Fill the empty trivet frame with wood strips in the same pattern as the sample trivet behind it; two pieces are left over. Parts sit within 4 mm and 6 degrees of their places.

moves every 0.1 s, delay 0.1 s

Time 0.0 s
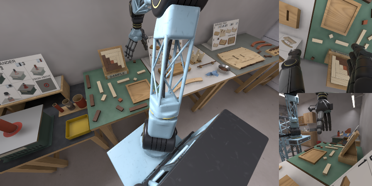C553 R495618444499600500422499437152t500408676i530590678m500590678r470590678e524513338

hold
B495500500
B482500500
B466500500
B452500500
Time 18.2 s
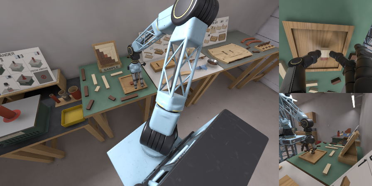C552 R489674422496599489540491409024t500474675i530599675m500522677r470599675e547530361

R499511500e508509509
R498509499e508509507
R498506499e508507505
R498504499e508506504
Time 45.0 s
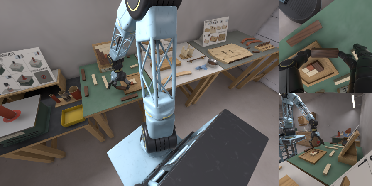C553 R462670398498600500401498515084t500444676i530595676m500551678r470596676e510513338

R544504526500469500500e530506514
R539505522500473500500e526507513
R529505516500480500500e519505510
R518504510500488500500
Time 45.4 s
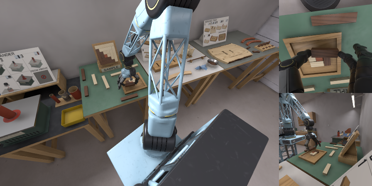C553 R479671408497600499404497473084t500444676i530595676m500551678r470596676e523516344

R507501505
hold
R500500500501500500500
hold
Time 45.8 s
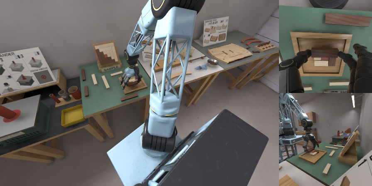C553 R484672411497600499407497462084t500444676i530595676m500551678r470596676e526517346

R500500499500499500500
hold
hold
R499502499499500501500
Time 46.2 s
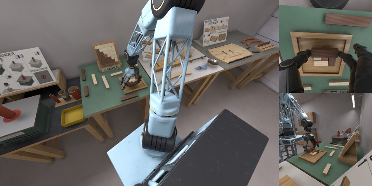C553 R484672411497600499408497461084t500444676i530595676m500551678r470596676e526517346

R498506499498500501500
R499510499
R499512500
R499511500
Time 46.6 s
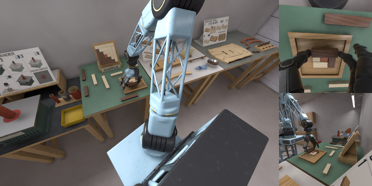C553 R483675410496600497408495461084t500444676i530595676m500551678r470596676e526518348

R500509502
R500506502
R499503502
hold
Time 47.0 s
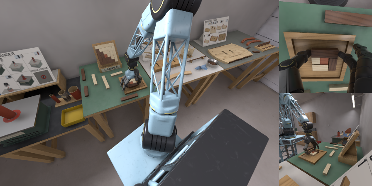C553 R483678411496600497408495462084t500444676i530595676m500551678r470596676e526520351

hold
hold
R500500500t500510500m500484499r500499500
R500501500t500503500m500495500
Rt500499500m500501500r500501500
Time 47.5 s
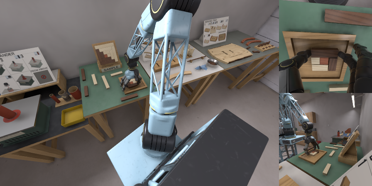C553 R483679411496600497408495462084t500443676i530595676m500551678r470595676e526520352

R500500500r500501500
R500499500t500499500
Rm500501500
hold
hold
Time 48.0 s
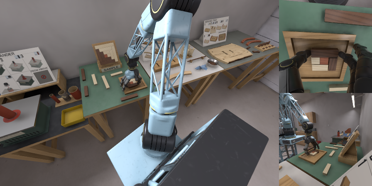C553 R483678411496600497408495462088t500442676i530595676m500553678r470596676e526520352

hold
R500494500t500499500
R500488500
R500481501
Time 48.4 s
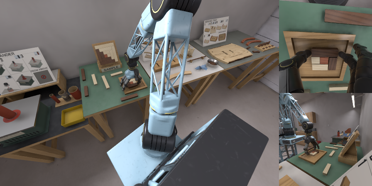C553 R483677411496600497408495462089t500441676i530595676m500554678r470596676e526520351

R500479504t500494500i500514492m500504500r500514492
R500480515500499501500t500492500i500520489m500507500r500519489
R501484527t500492500i500520488m500508500r500520488
R502492543500498500500i500515490r500514490
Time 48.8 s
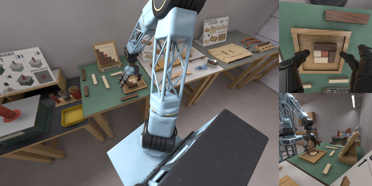C552 R483669415495600498408495461099t500436676i530611668m500558678r470611667e527517347

R501498555500498499500i500510492r500509492
R501501564500498499500t500500499i500507494r500505496
R501500568501498499500t500502500
R502500569501497499500t500503500
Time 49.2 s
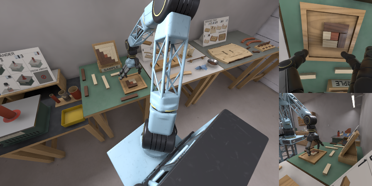C553 R483668437496600497409495458106t500432676i530623658m500562678r470620661e529525358

R501501570502497500500r500505496
R501502570502498500500t500502500
R501502568502498499500t500502500r500502498
R501503560502498499500
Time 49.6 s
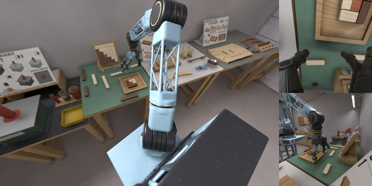C553 R484668465496600497411495455104t500434676i530624657m500562678r470624657e528539375

R501504550
R501503535502499500500
R500502522501499500500
R500501510
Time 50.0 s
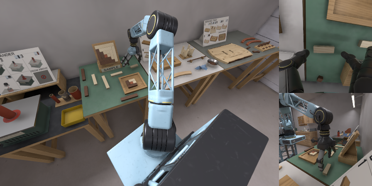C553 R484669483497600498412496453103t500435676i530624657m500562678r470624657e526552386

hold
hold
hold
hold
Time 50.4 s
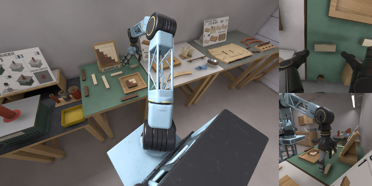C553 R484670485497600498412496453103t500435676i530624657m500562678r470624657e526554388

R499505500
R498512500
R498521500
R499524500
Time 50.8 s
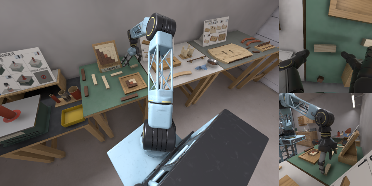C553 R484673485497600498412496453103t500435676i530624657m500562678r470625657e525555389

R500522499
R500517500
R500509500
hold
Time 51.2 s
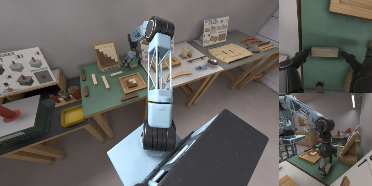C553 R483681485497600498412496453103t500435676i530624657m500562678r470625657e525559391

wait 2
Rt500503500m500497500
Rt500506500m500493500
Rt500509500m500490500
Rt500501500m500499500
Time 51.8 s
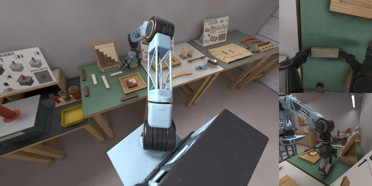C553 R484681485497600498412496453098t500438676i530624657m500559678r470625657e525559391

Rt500502500i500498501m500495500r500498501
Rt500497500i500500499m500499500r500500499
Rt500501500i500501499m500495500r500501499
Rt500504500
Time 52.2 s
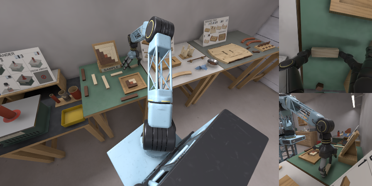C553 R484681485497600498412496453089t500440676i530623658m500553678r470623658e525559391

Rt500505500
Rt500501500
Rt500505500i500497503m500490499r500496503
Rt500509500i500493506m500483498r500493506
Rt500512500i500493506m500480498r500492506
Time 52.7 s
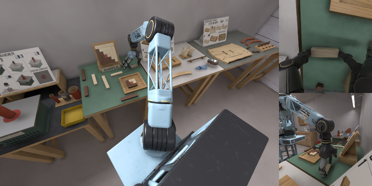C553 R484681485497600498412496453086t500442676i530624657m500551678r470624657e525559391

Ri500492506m500482498r500492506
R500497499t500514499i500492506m500481497r500492506
R500491499i500492506r500492505
R500483499500501500500i500492505m500481498r500492505
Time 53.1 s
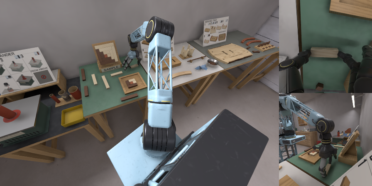C553 R484681485497600498412496453084t500442676i530615665m500549678r470614665e525559391

R500477499500502500500i500492505r500492505
R502476493500506500500i500492505r500493504
R503479484500512499500i500492505r500493504
R506486471500522499500i500493504r500493504
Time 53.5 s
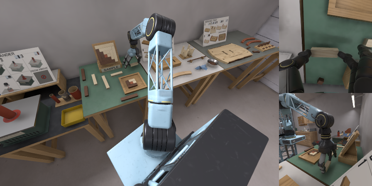C553 R484673484497600498410496456084t500443676i530605671m500550678r470604671e525555388

R506493459500531499500
R509498450500538500500r500494503
R510498446500542500500e494461463
R511499443500545500500e492462461
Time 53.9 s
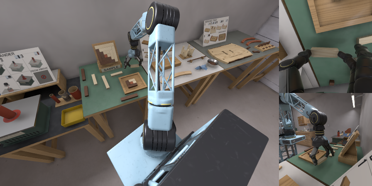C553 R486670469497600500400497494084t500443676i530598675m500550678r470597675e523541377

R510499442500545500500
R510500442500545500500
R511501443500544500500
R510503447499541500500
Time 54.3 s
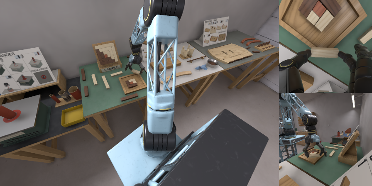C553 R491670447498600502416497554084t500443676i530598675m500550678r470595676e519526361

R508504454499536501500
R506504465499528501500
R504504477499518500500
R502503488499509500500
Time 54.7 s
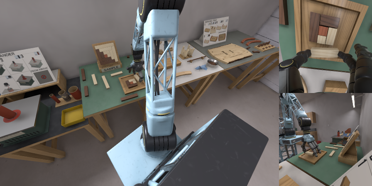C553 R495672428498600503453496588084t500443676i530598675m500550678r470595676e515518349

R501502495
R501500499500501500500
hold
hold
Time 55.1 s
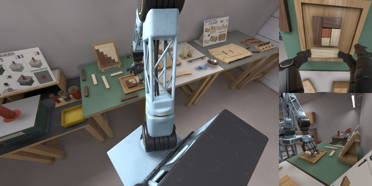C553 R495672425498600503461497592084t500443676i530598675m500550678r470595676e514518347

hold
R500503501500501500500
R500507502500502501500
R500511502
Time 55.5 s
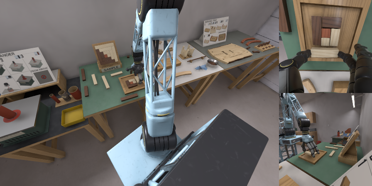C552 R495673425498600503462497592084t500443676i530598675m500550678r470595676e514518347

R500512501
R499511499
R498509499
R498506499
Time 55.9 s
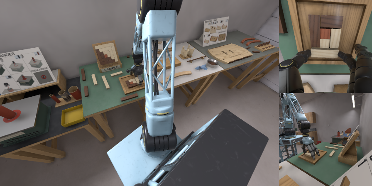C553 R495678425498600503463496593084t500443676i530598675m500550678r470595676e514520351

R497503499
hold
hold
hold
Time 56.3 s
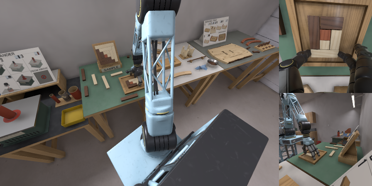C553 R494679425498600503463496593084t500443676i530598675m500550678r470595676e513520352

R500501500t500506500m500490499
Rt500501500m500499500
Rt500499500m500501500
R500499500
Rt500499500m500501500
R500498500
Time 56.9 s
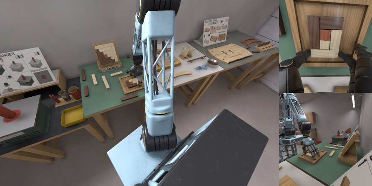C553 R494679425498600503463496593087t500441676i530598675m500552678r470595676e513520352

hold
hold
hold
R500495500t500498501m500502500
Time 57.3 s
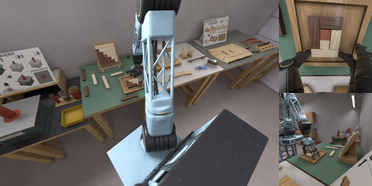C553 R494679425498600503463496593088t500441676i530598675m500553678r470595676e513520351

R500489500t500489501i500510494m500508500r500511494
R499481500500501500500t500483501i500516491m500515500r500517491
R497478501500503500500t500479500i500516490m500519500r500517490
R490479506500509500500t500482500i500514490m500516500r500515490
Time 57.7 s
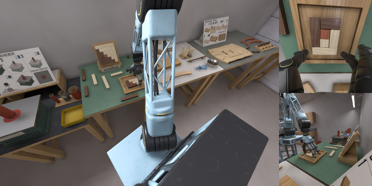C553 R494674425498600503463496593112t500429677i530610669m500564678r470607670e513519349

R481484511500515500500t500488499i500510492r500513491
R468492517499524500500t500495499i500508493r500510493
R460497521499532500500t500500499i500505495r500506495
R454500524499537500500
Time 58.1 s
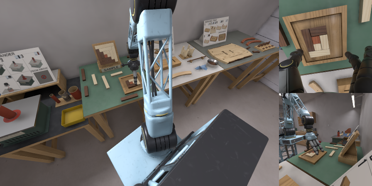C552 R485668430498600503488497599138t500415676i530622659m500576679r470623659e508518347

R452500525499538500500t500501500r500502498
R450500526500539500500t500502500i500501499r500503497
R449500527500540499500
R448501527500541499500t500503500
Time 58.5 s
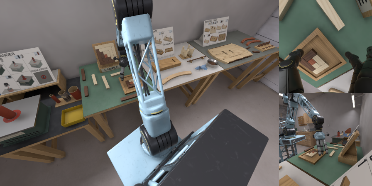C553 R466668440500600502541499591136t500417676i530624657m500576678r470622659e493524352

R450502526501540500500t500503500
R455503523501536500500t500503500
R462503519501530500500
R473503514501521500500
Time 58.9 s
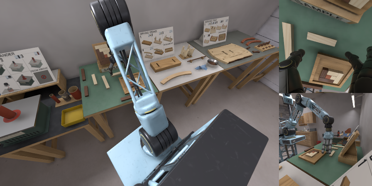C552 R447669450501600500582499557132t500420676i530624657m500576678r470622659e476534357

R483503509501513500500
R493501505501506500500
R498501502
hold
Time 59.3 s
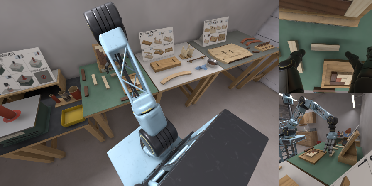C553 R440670453502600501591498542132t500421676i530624657m500576678r470622659e469540359

hold
hold
hold
R500505499
R501512499500501500500
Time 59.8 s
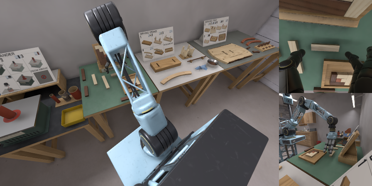C553 R440670453502600501590498543132t500421676i530624657m500576678r470622659e469540359

R501521499e500508508
R501525500
R501523499
R499517499
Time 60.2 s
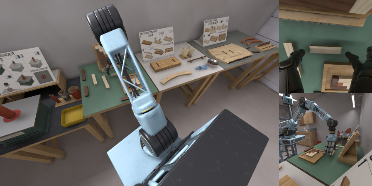C553 R441676453502600501591498542132t500421676i530624657m500576678r470622659e469542362

R499509499
hold
hold
hold
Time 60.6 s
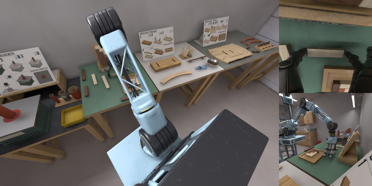C553 R441681453502600501591498542132t500421676i530624657m500576678r470622659e468544363

Rm500499500r500503497
Rt500504500m500496500
Rt500508500m500493500
Rt500510500m500490500r500503497
Rt500499500i500500501m500498500
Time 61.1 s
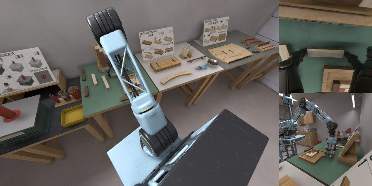C553 R441681453502600501591498542121t500426676i530624657m500571678r470621660e468544363

Rt500503501i500497503m500493501r500501499
Rt500508501i500493506m500486501r500497502
Rt500513501i500493506m500481501r500494505
R500499500i500492506r500493505
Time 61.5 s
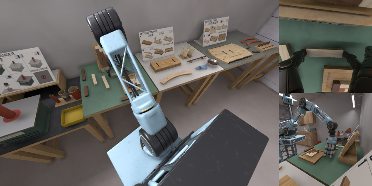C553 R441681453502600501591498542115t500428677i530620661m500566679r470617664e468544363

R500494500t500513500i500492506m500481500r500495503
R501487500i500492506r500496503
R502480499i500492505r500493505
R504476498i500492505r500493504
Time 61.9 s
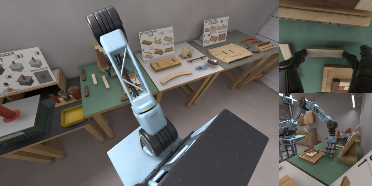C553 R441678453502600501591498542114t500429676i530611668m500566679r470611668e468543362

R512477494i500492505r500499501
R522482490i500492505r500501499
R535490484500501500500r500498501
R545496479500502500500i500497501r500498501
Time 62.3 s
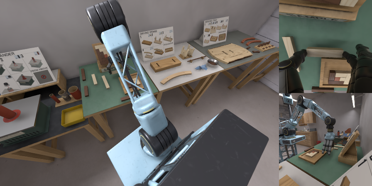C553 R447670450502600501591498542114t500429676i530601674m500566679r470606671e472537358

R553501475499502500500r500497502
R555502474499502500500i500499500r500497501
R549504476i500497501r500498501
R541504480500502499500
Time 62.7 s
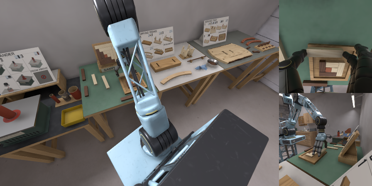C553 R467670440501600501592498539114t500429676i530598675m500566678r470602674e481529352

R528503486i500497501r500497501
R518503491
R508501496
Rt500513502r500496502
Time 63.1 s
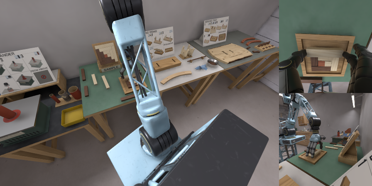C553 R478672435502600501593498538114t500429676i530595676m500566678r470599675e487525350

R500499500
R500500500
hold
hold
R500504499
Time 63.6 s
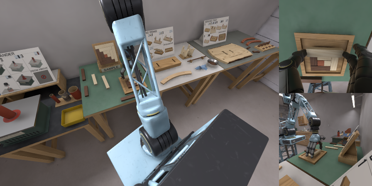C553 R478672435502600501592497538114t500429676i530595676m500566678r470595676e487525350

R501509498501500500500
R501512499
R501512499
R500511499
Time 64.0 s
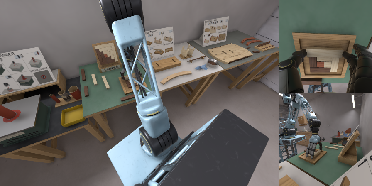C553 R478675435502600502592497538114t500429676i530595676m500566678r470595676e486525351

R500510498
R501506498
R501503498
R501501498
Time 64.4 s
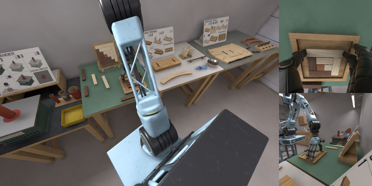C553 R479679434503600502592497538114t500429676i530595676m500566678r470595676e486527352

hold
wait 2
R500501500t500506501m500490501
Rt500501500m500500501
Rt500499500m500501500
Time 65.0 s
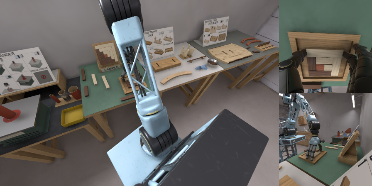C553 R479679434503600502592497538116t500428676i530595676m500568679r470595676e486527352

R500500500
R500499500t500499500m500499500
Rt500498500m500501500
Rt500497501m500503500
Rt500497501
Rt500497500i500510495m500504500r500510495
Rt500497500i500517491m500505500r500517491
Rt500497500i500517490m500505500r500521487
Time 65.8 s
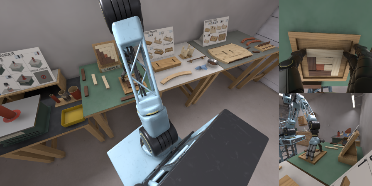C553 R479679434502600502592497538124t500424677i530597675m500572678r470597675e486527352

R500497500t500497499i500516489r500517487
R500491500t500499499i500513490r500512490
R499484500500499500500i500510493
R498479499i500506495r500504496
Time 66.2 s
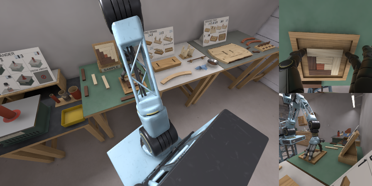C553 R479677434502600502593497538132t500421676i530618662m500576679r470620661e486526351

R491478496500496500500r500502498
R481481493500491500500r500502499
R467487487499485500500i500501499
R453495483499479500500
